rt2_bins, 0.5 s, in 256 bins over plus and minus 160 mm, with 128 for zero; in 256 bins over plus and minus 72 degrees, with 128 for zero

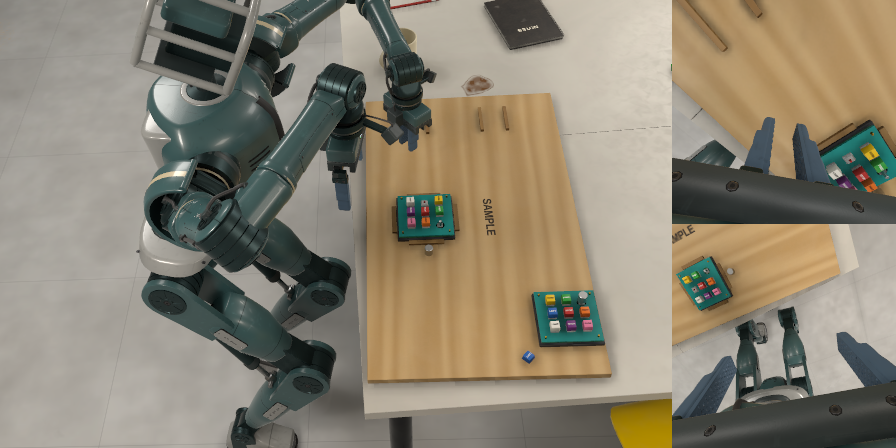R 322 -144 374, 0 0 -100, 0 -100 0, 110. L 368 239 98, 1 0 -100, 74 -67 0, 22. Base. Camera 572 -1144 1450, -18 63 -76, 98 18 -8

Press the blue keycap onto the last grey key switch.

0 128 128 128 128 128 128 0 128 128 128 128 128 128 205 142 115 145
